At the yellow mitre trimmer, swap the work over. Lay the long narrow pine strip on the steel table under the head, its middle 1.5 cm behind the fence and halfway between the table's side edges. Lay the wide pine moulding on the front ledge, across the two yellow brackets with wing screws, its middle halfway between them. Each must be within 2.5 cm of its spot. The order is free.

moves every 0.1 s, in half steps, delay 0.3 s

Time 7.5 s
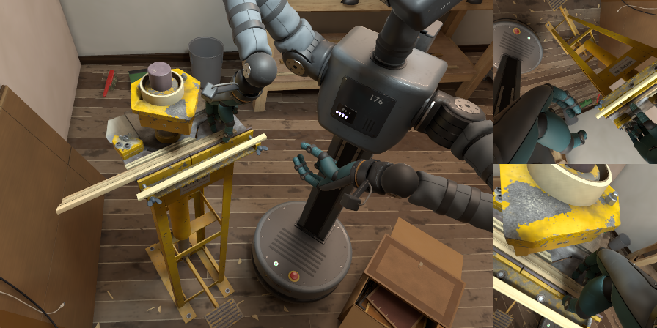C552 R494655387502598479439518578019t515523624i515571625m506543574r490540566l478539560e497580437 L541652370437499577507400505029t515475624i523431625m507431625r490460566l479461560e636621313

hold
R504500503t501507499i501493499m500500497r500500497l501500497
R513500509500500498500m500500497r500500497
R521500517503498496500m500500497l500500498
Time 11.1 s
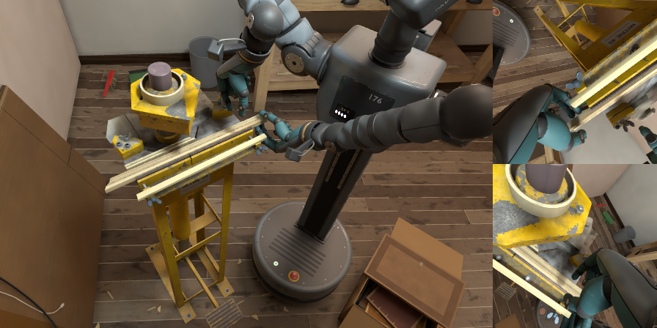C552 R502639391518594470439534572015t515526624i515569626m506543574r490540566l479539559e500581452 L520658401437499577507400505027t515474625i523432626m507432625r490460566l479461559e586585338

hold
hold
hold
L505498503500498500500
hold
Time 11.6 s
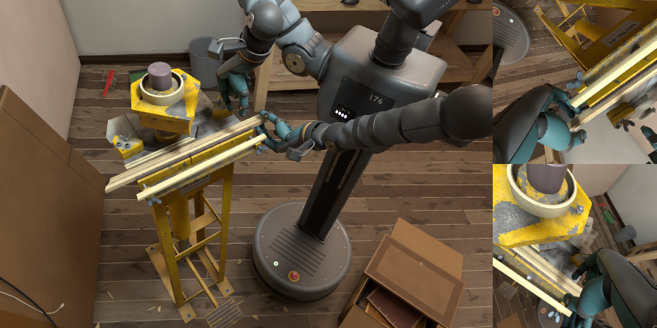C552 R503639391518594470439534572015t515526624i515569626m506543574r490540566l479539559e500581452 L520658401437499577507400505027t515474625i523432626m507432625r490460566l479461559e586585338

L504500501
hold
Lt500497500i500504500m500503500
L503500496t500491500i500506500m500508500e504514482
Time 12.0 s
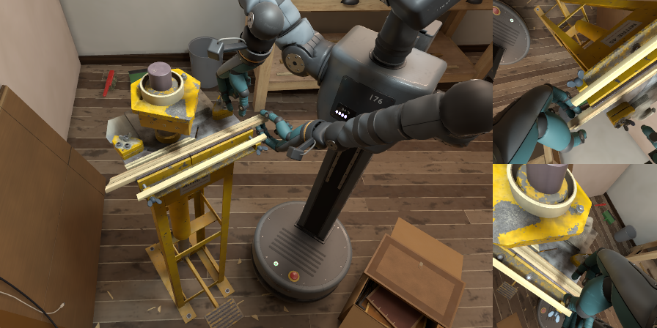C552 R503639391518594470439534572015t515526624i515569626m506543574r490540566l479539559e500581452 L520658401436499577507400505027t515474625i523432626m507432625r490460566l479461559e586584339

L503500496500502502500t500494500i500506500m500511500
Lt500495500i500506500m500505500
L502500500500500500500t500495500i500506500m500505500
Lt501490497i500506498m499504498r500500499
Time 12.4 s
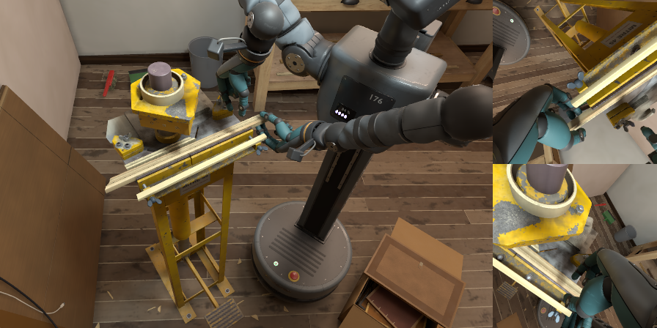C552 R503639391518594470439534572015t515526624i515569626m506543574r490540566l479539559e500581452 L520658401437499577507400505015t515468625i523438626m507439625r490460566l479461559e587586337

Lt502478491i498511495m499510495r500500497l500500498
Lt503472487i498513494m499512493l501500497
Lt503477490i498511495m499509495r500500497
Lt503476490i498513495m499511495r500500497l501499497
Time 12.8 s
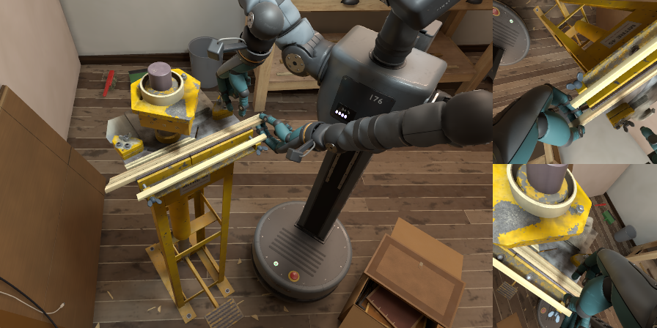C552 R503639391518594470439534572015t515526624i515569626m506543574r490540566l479539559e500581452 L520659401437499577507400505009t515465624i524441625m506442625r490460565l479461559e587586336

L506498501r500500497e504508491
L510492502r500500497l500500498
L511484504500500502500r500500497l500500498
L509470504497500505500t502477491l500500498
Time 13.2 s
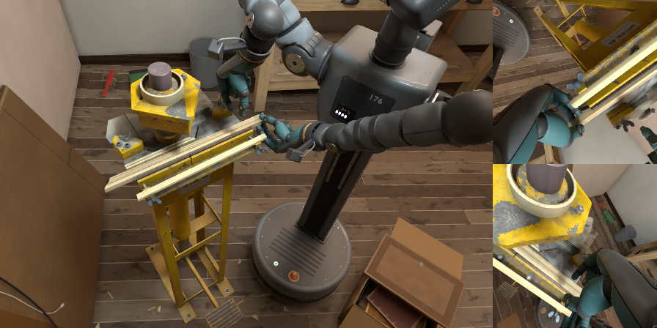C552 R503639391518594470439534572015t515526624i515569626m506543574r490540566l479539559e500581452 L520658401436499577507400505008t515464624i524441625m506442625r490460561l479460555e587586336

L507462504494500509500e524480505
L506466501494500509500t501478491m499509495r500499498l500499498e522484502
L506476501496500507500e516490501
L504486501497500505500t500479492i498512496m500508497
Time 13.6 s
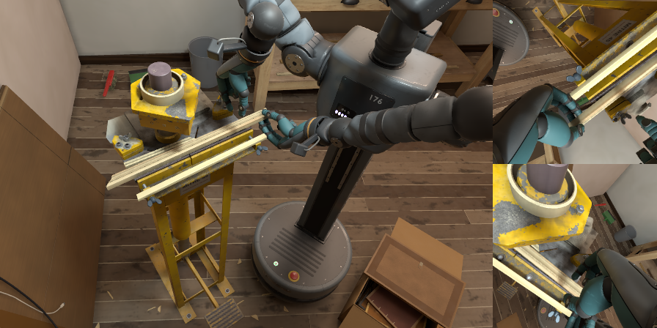C552 R503639391518594470439534572015t515526624i515569626m506543574r490540566l479539559e500581452 L522653401436499577510401507008t516464624i523440625m506443624r490460559l479460553e591582337

Lm500507497r499499499l500499499
hold
Lt499480492r499499499
Rt500501501i500498500 L504500499t499481493r500498499
